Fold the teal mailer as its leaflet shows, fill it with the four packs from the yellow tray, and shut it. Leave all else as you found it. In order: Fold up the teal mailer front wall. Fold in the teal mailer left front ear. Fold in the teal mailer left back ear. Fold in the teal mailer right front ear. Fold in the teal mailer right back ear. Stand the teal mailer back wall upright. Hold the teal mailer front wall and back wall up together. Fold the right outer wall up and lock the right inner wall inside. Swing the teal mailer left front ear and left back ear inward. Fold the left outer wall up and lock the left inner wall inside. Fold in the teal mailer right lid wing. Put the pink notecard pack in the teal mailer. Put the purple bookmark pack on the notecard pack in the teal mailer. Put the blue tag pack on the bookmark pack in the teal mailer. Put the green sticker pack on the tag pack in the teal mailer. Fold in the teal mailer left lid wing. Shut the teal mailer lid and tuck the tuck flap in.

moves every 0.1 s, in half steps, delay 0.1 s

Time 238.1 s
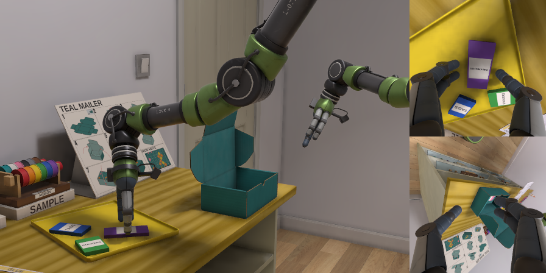C511 R584580646454573450508447416059t500461646i512538647m488538647e650535582 L456611542500600500520500402065t500542646i512460647m488459647e525524523

L502514498
hold
hold
hold
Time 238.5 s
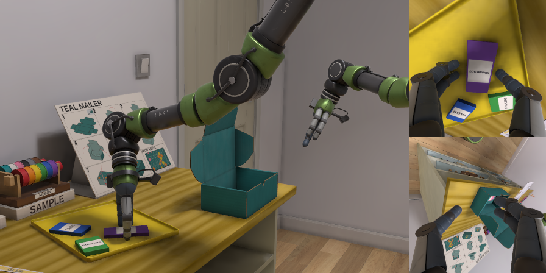C511 R584580646454573450508447416059t500461646i512538647m488538647e650535582 L455614542500600500520500402065t500542646i512460647m488459647e523523524

Lt500496500i500503500m500503500
Lt500493499i500506499m500506499
Lt500490498i500508499m500508499
Lt500490498i500509499m500509499
Lt500502501i500499501m500500501
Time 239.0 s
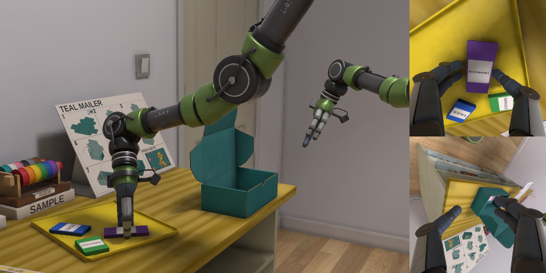C511 R584580646454573450508447416059t500461646i512538647m488538647e650535582 L456614542500600500520500402051t500534644i512466646m488465646e523523524

Lt500502501i500499501m500500501
Lt500503501
Lt500498500i500503500m500503500
Lt500497500
Lt500493499i500505499m500505499
Lt500489498i500508499m500508499
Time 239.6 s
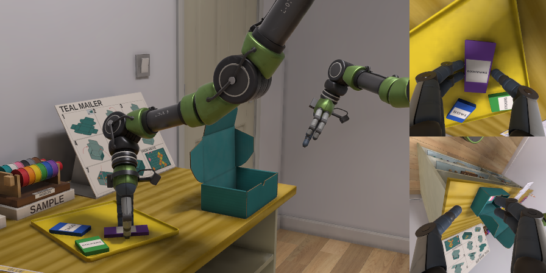C511 R584580646454573450508447416059t500461646i512538647m488538647e650535582 L455614542500600500520500402048t500533645i512468647m488468647e523523524

Lm500508499
Li500508499m500509499
Lt500491498
hold
L502496498
L504488499
L508476499
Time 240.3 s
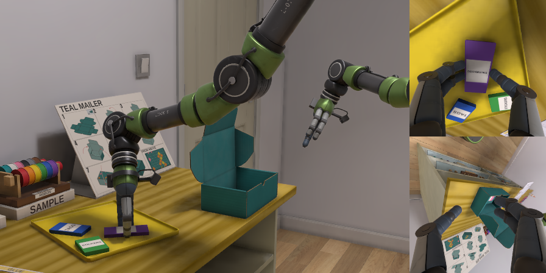C511 R584580646454573450508447416059t500461646i512538647m488538647e650535582 L456614542500600500520500402042t500530645i512470646m488470647e523523524

L512460502
L516446503
L516446503
L514454500
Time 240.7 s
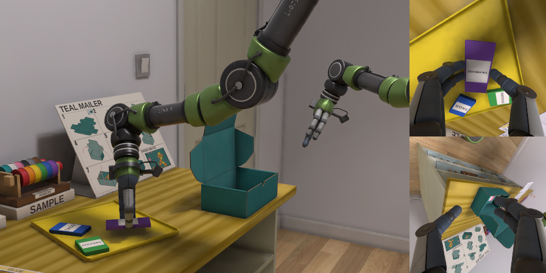C511 R584580646454573450508447416059t500461646i512538647m488538647e650535582 L457608542500600500520500402042t500530645i512470646m488470647e526525522

L510470500
hold
hold
hold
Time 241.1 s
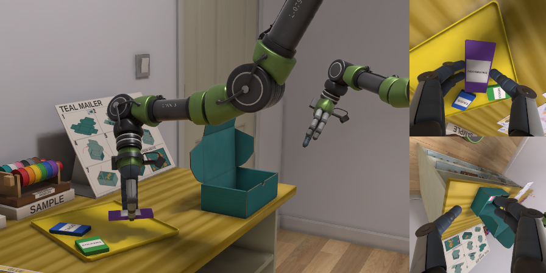C511 R584580646454573450508447416059t500461646i512538647m488538647e650535582 L458603542500600500520500402042t500530645i512470646m488470647e530527521

hold
L520492503500508502500
L543486509502518502500
L584476518503534505500
L620466524507550507500
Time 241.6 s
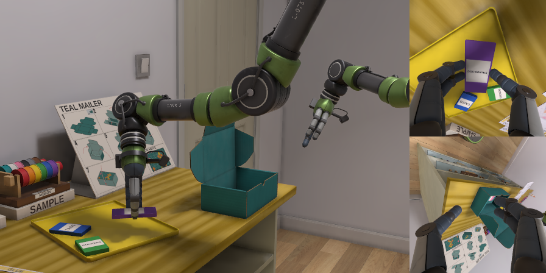C511 R584580646454573450508447416059t500461646i512538647m488538647e650535582 L462602543499600500514500401042t500530645i512470646m488470647e533529520

L647458529509562510500
L661452531509568510500
L665450534509570510500
L661454541511568508500
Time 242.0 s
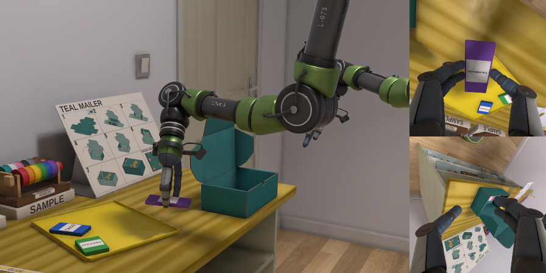C511 R584580646454573450508447416059t500461646i512538647m488538647e650535582 L484596549495600505481504402042t500530645i512470646m488470647e555536511

L646462561513560506500
L628472584516548503500
L607484613518534499500
L593494635517522495500
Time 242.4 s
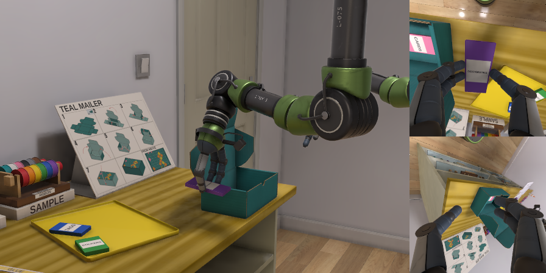C511 R584580646454573450508447416059t500461646i512538647m488538647e650535582 L507590559494599514451509413042t500530645i512470646m488470647e570537498

L581502647512512492500
L574508650504506490500
L566522639495502493500
L555536619488502498500
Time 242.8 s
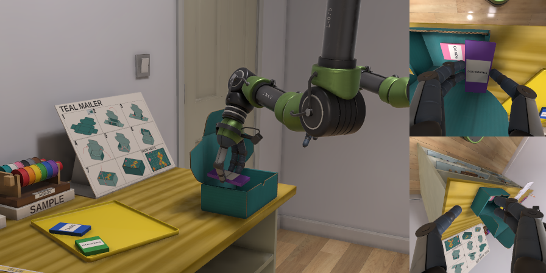C511 R584580646454573450508447416059t500461646i512538647m488538647e650535582 L520591582499598519445515418042t500530645i512470646m488470647e566537505

L540552586486500500500
L527566555486500500500
L515572529488498500500
L506572513490496498500
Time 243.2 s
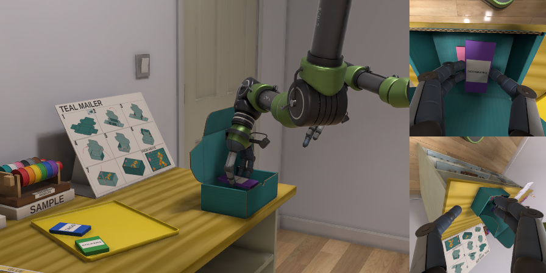C511 R584580646454573450508447416059t500461646i512538647m488538647e650535582 L526600596499599511445509417042t500530645i512470646m488470647e562535521

L501562504488492498500
L500548500486490498500
L500532500486490500500
L500520498490492500500
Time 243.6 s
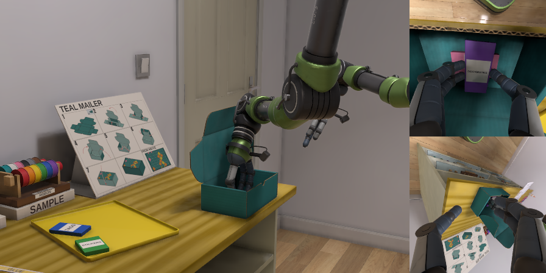C511 R584580646454573450508447416059t500461646i512538647m488538647e650535582 L526609597500600504449503414042t500530645i512470646m488470647e560533528

hold
Lt500494499i500506499m500506499
L500500498t500498500i500502500m500502500
Lt500501500i500499500m500499500
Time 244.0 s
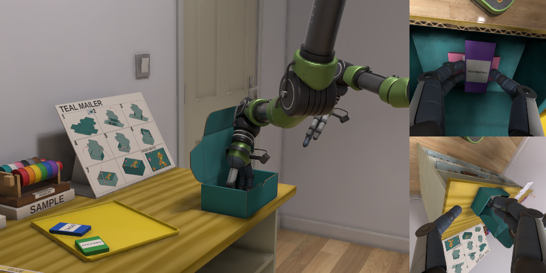C511 R584580646454573450508447416059t500461646i512538647m488538647e650535582 L526611597499600500451500413043t500530645i512470646m488470647e559532532

Lt500502500i500498500m500498500
Lt500503500i500496500m500496500
Lt500503500
Li500497500m500497500
Li500497500m500497500
Lt500503500i500495500m500494500
Lt500504500i500494500m500494500
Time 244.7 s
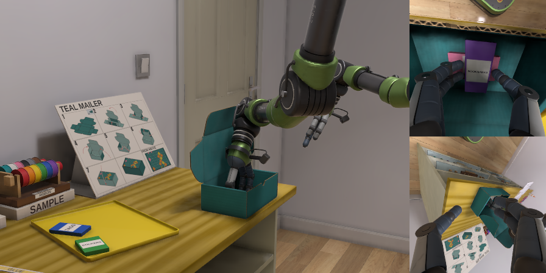C511 R584580646454573450508447416059t500461646i512538647m488538647e650535582 L526611597500600500451500413051t500534645i512466646m488467647e559532532

L500498498504504501500i500494500m500494500
L502490498508506499500
L503476496512510500500t500505500i500495500m500495500
L503452494512508500500i500498500m500498500
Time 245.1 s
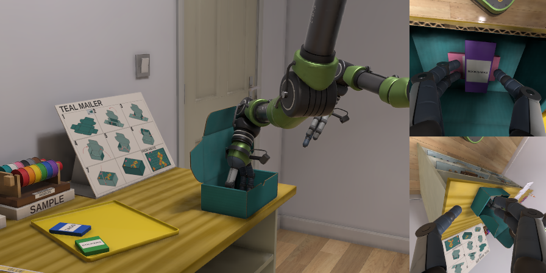C511 R584580646454573450508447416059t500461646i512538647m488538647e650535582 L526611597500600502450501414061t500538645i512460646m488460647e559532531

L503432492508506501500t500505500i500498500m500498500
L502418486510508504500t500504500i500498500m500498500
L500414476513514508500t500504500i500497500m500496500
L491422454520526512500t500504500i500496500
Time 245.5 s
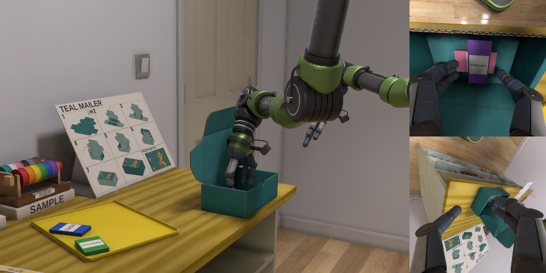C511 R584580646454573450508447416059t500461646i512538647m488538647e650535582 L527602597499600508446506416069t500544645i512458646m488458647e561534525

L481432432522536516500t500503500i500496500m500497500
L465450407514538514500t500504500i500496500m500496500
L451466392502536514500i500497500
L443482381492534513500t500505500i500495500m500495500
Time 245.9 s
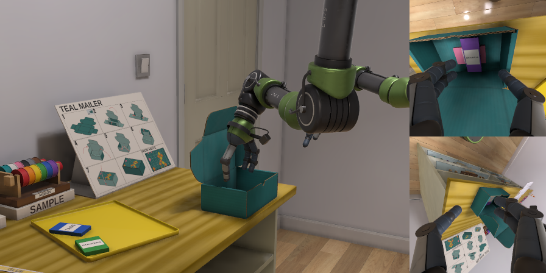C511 R584580646454573450508447416059t500461646i512538647m488538647e650535582 L524591588495598518433510427077t500548645i512453646m488454647e566537508

L435492378486534510500
L426500382486536510500t500505500i500495500m500494500
L412504394488538508500i500496500m500496500
L389510414491540507500
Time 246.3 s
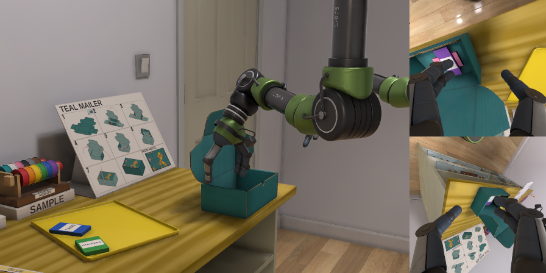C511 R584580646454573450508447416059t500461646i512538647m488538647e650535582 L514589569493599515419503441087t500553645i512448647m488448647e571537494

L365516433491540503500t500504500i500496500m500497500
L344522448492540501500m500497500
L333524458492538501500
L328524463492538501500
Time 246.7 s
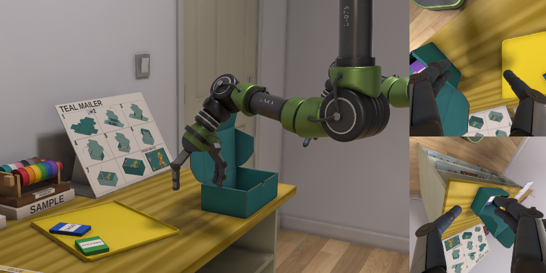C511 R584580646454573450508447416059t500461646i512538647m488538647e650535582 L495591557495599511408500460096t500557645i512444647m488444647e573537495

L325524465492538501500t500503500i500497500m500496500
L325522465492538501500
L325522465492538501500t500504500i500496500m500496500
L325522467492538501500t500504500i500496500m500496500
